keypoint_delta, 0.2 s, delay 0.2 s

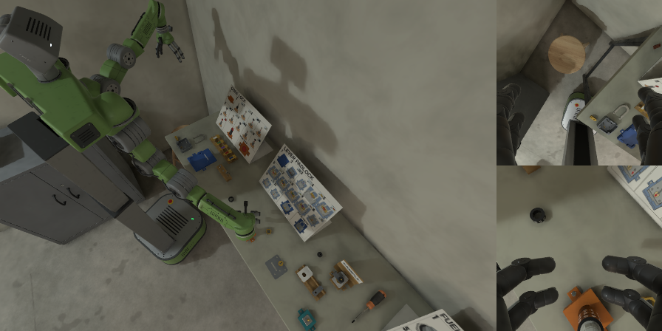R -18 1119 419, 1 85 53, 100 0 -2, 45, tips 18 -31 130, 18 31 131, -18 31 131, -18 -31 130. L -473 809 1302, 0 100 1, 95 0 -31, 126, tips 18 74 147, 18 -74 147, -18 -74 147, -18 74 147. Base. Camera 1213, 0 84 54, 100 1 0

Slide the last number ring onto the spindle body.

R480531529534482533522482510i500500500m500500500r500500500 L500500500500500500500500500 B500500500
